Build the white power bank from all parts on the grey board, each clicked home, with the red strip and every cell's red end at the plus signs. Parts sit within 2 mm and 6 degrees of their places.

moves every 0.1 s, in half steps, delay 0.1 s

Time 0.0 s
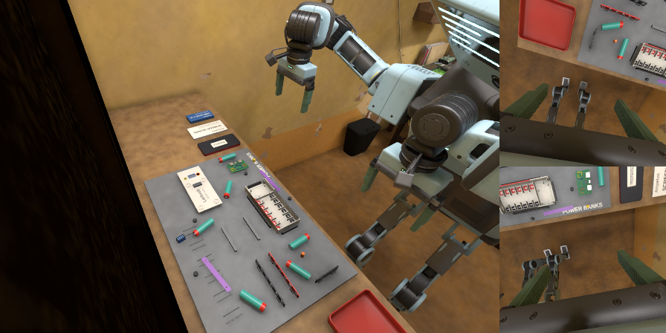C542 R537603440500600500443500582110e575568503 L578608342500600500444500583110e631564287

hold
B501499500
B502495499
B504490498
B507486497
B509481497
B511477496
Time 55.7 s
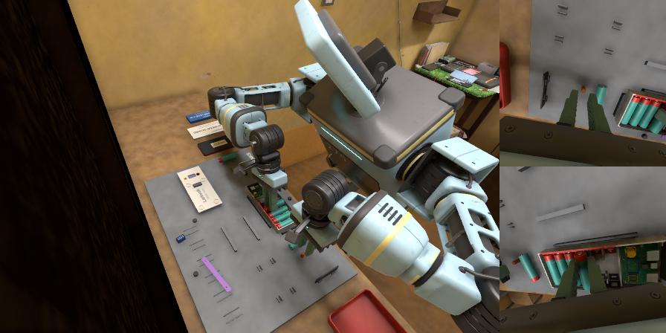C542 R522657379515596475451529582017e481618461 L542652343501600500449501586017e599603291

hold
R500500500500500500510
R500500500500500500505
hold
R498492501
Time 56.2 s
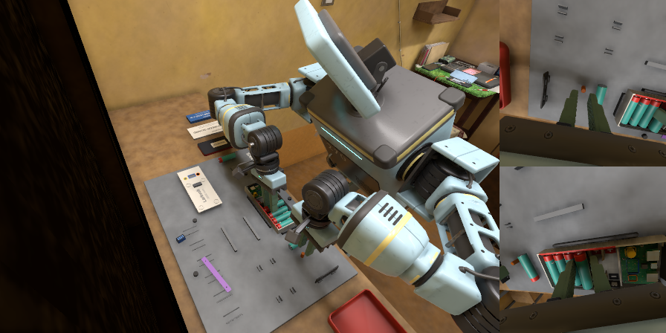C542 R522657379516596476452529583022e481619461 L542652343501600500449501586017e599603291

R497484505501500502500
R501484517515500509500e503466482
R506490526530500514500e508454462
R506498521534500519500
R502510512531500519500
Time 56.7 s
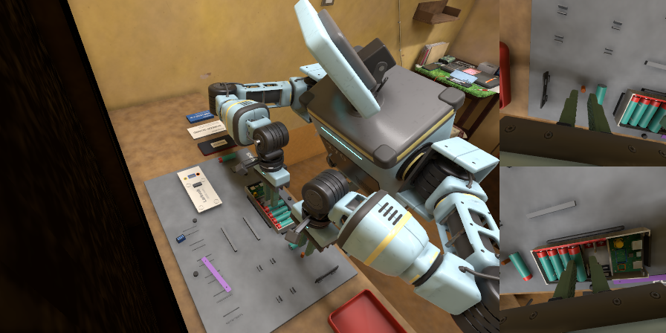C542 R523654383509599489450514586022e482613457 L542652343501600500448501586017e599603291

R497520505520500512500
R498528504
R498528504
hold
hold
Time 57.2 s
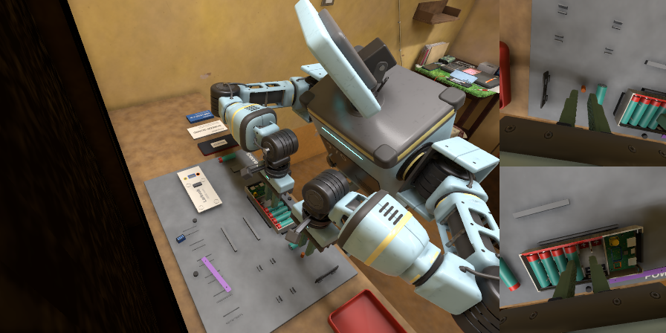C542 R523656384502600500449501586022e484610450 L542652343501600500449501586017e599603291

L498514501
L497528503
L498534501
L497528500501502502500
L499518498
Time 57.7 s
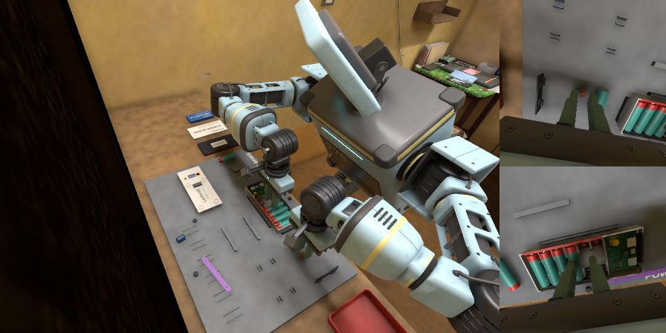C542 R523656384502600500449501586022e484610450 L542658343501600500449500586017e598606290

L499508498500500500483
hold
hold
hold
R500516503 L500496500
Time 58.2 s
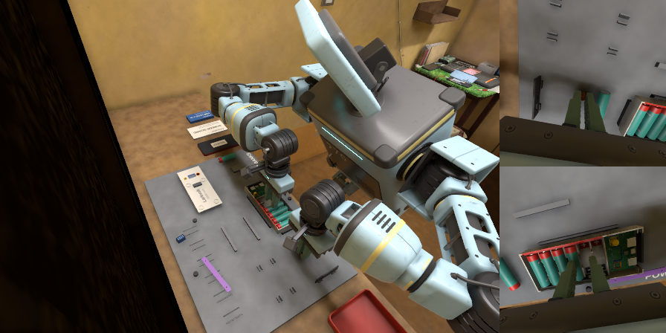C542 R523656384502600500449501586022e484610450 L542659343500600500449500586008e598607290

R498494504 L500476500
R493474511504500499506 L497456505
R472466538 L485454535
R450476572500498500500 L474466570e433472531
R435490591 L463482594e416474545
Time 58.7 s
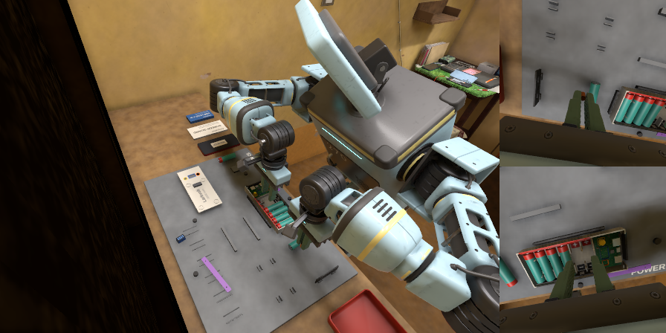C542 R519651390502600501449500586028e483608454 L540651348500600500449500586008e595603292

R433498595 L461496604e407480557
R435500594501498502500 L460500607e406488566
R433498593 L460500607e413490571
R435500594e509504613 L460500607e418490574
R435500594e518502611 L461500604e426492580
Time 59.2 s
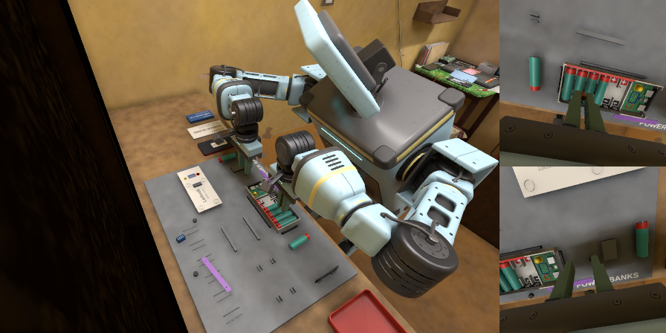C542 R501650416501600501448500585028e480610484 L529650376501600500449501586008e571598308

R438500586500498500500e524504599 L464500596e438494579
R446502577 L468502585
R462504554 L478506559
R475508533501500502500 L488512533
R489506514 L494510512
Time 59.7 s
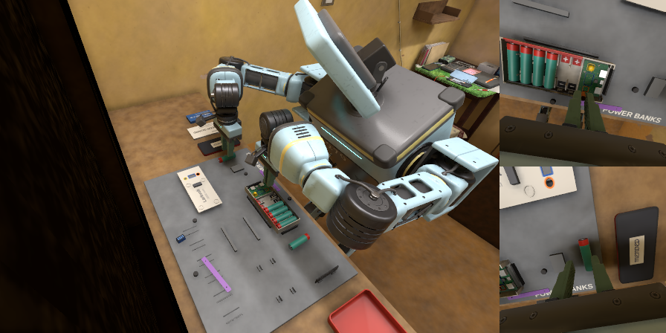C542 R487651435502600500447501585028e485611509 L521650398501600499449501586008e555597328

hold
hold
hold
hold
R503514497 L502512499
R506530498 L502522499
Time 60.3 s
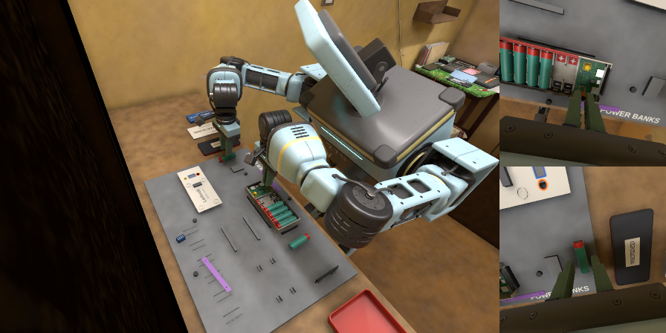C542 R486652436501600500447500585028e486612511 L521652399500600500449500586008e554598329

R504538499 L502522499
R500534500 L499516498
R500522500 L500512500498500501500
R501510502 L500508500
R500502500
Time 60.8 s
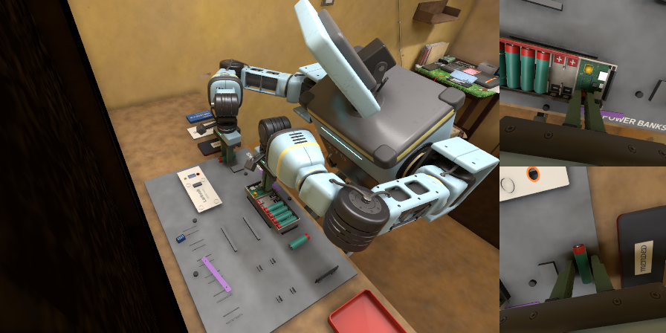C542 R487660436501600501447500585028e486615512 L521656399500600499449501586008e554600329

hold
R500500500500500500472 L500500500500500500510
L500500500500500500505
R500500500
hold
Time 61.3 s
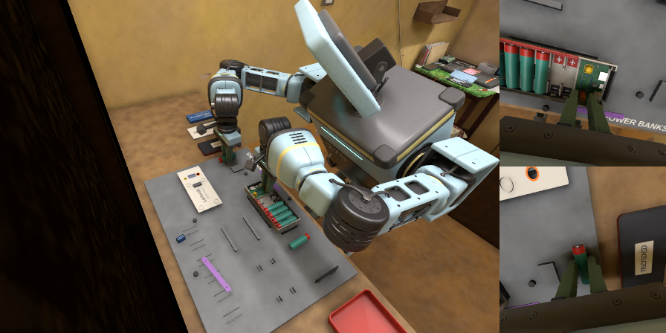C542 R487660436501600501447500585017e486615512 L521657399500600499449501586013e553600329

hold
L500492500
L500486500
L500486500
L502490499
L505496491502500499500
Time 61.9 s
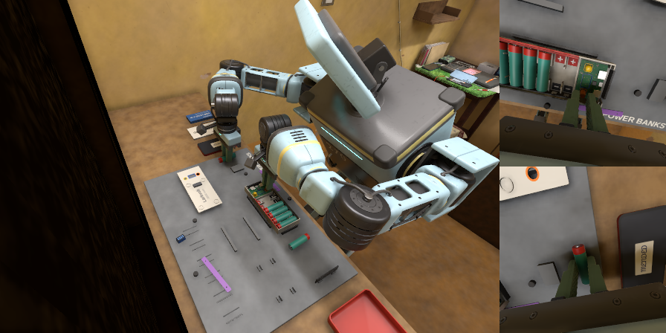C542 R487660436501600501447500585017e486615512 L521655399500600499449501586013e554599329

L509502482
L507508487502500499500
L502510496
L500512500
L500514500
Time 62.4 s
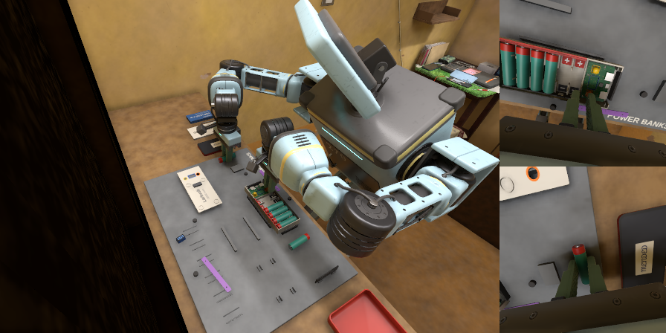C542 R487660436501600501447500585017e486615512 L522655396501600500449500586013e555600326

L500516500
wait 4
R497500500
hold
hold
hold
R498476501 L502492496
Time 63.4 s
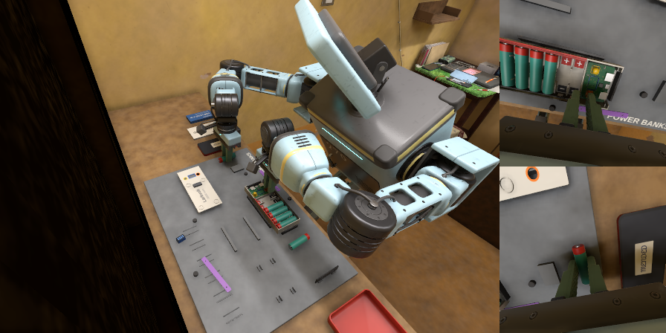C542 R487660436501600501447500585017e486615512 L522655396500600501449500586012e555601326

R503452495499500498500 L506476485499500498516
R522450467494500499500e489474473 L519472456500498500500e527480463
R544462436492500499500e481478451 L534484424500496500500e552486434
R559478414489500499500e476488429 L540494403500494500500
R564492404486502499500e477496418 L542500399
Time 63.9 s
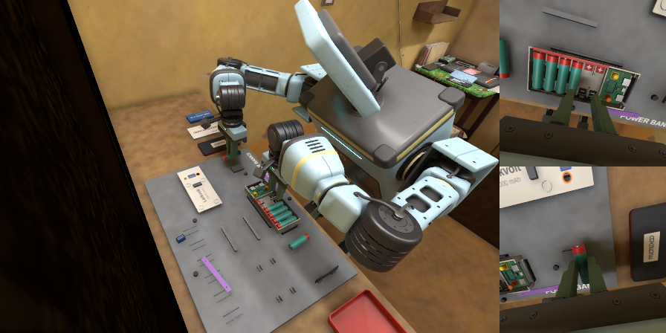C542 R493650427501600496447504585017e484611506 L528651384501600500447500585028e562598318

R568500403486502499500e479502414 L543500401499496498500
R568500403484500500500e485498412 L543500404499496498500
R570500402484500500500 L538500410500496500500
R568500403486500499500 L532502422500496500500
R562500411486500499500 L523506446
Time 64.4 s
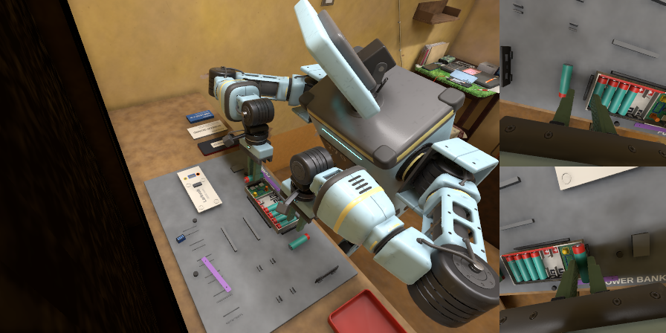C542 R512649401502599483448515584017e480610481 L539651358500600501444500583028e583600298

R554500423486502499500 L513508469497498500500
R535508448 L504506486
R520514471494500499500e504504473
R508510488e501500494 L500500500
hold
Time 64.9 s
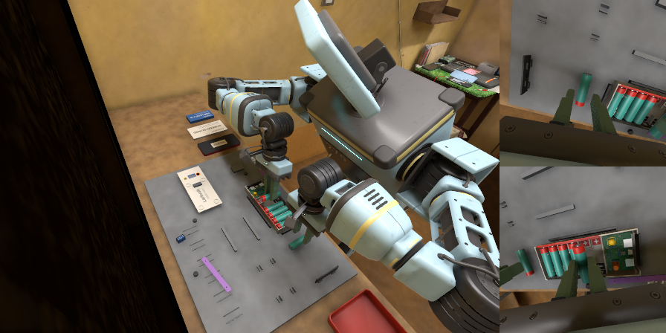C542 R522651385502597475449523583017e481611463 L541652352501600500443501582028e591602294

hold
hold
R496506501 L500514503502500499500
R494512502500498503500 L500528503
R496516501 L500536500
R498514501 L500534500e500514497
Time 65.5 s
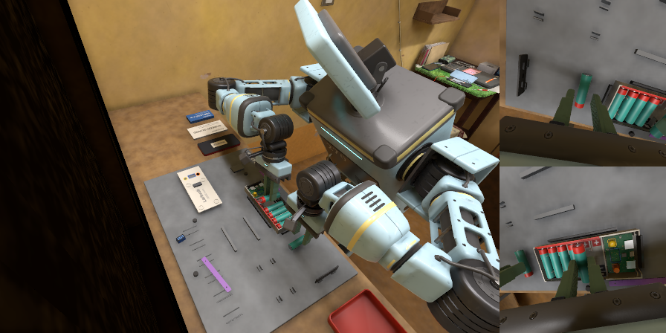C542 R522653385502597475448523582017e481612464 L541655353501600500443500582028e591604294

R501514502 L500522500e500502500
R505510503 L500508500501500502472e503498500
R504508502504500492500 Le503500500
R503508500509500485500 L500504500500500500500
R499506498509500485500 L500502500
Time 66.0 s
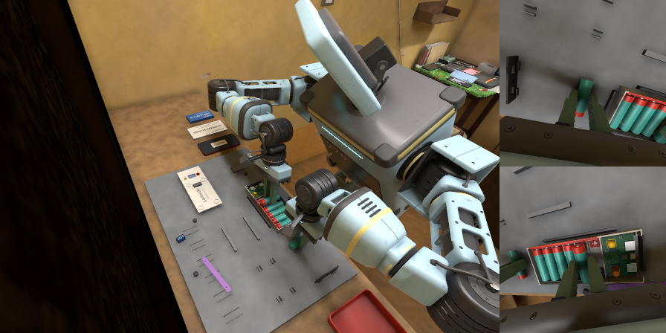C542 R522656386504597476448523583017e481613464 L541660353501600501443500582018e591605293

R499506498507500489500
R500504500
hold
R500502500
hold
R500502500500500500510
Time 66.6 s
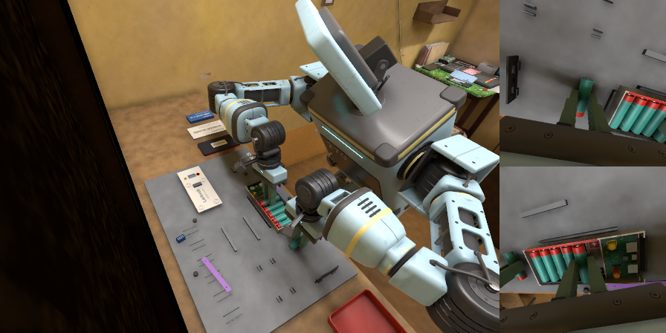C542 R522657386511597480450523584017e481615464 L541660353501600501443500582017e591605293

R500502500500500500505
hold
hold
R498500501
R497492503
R497484505503500500500
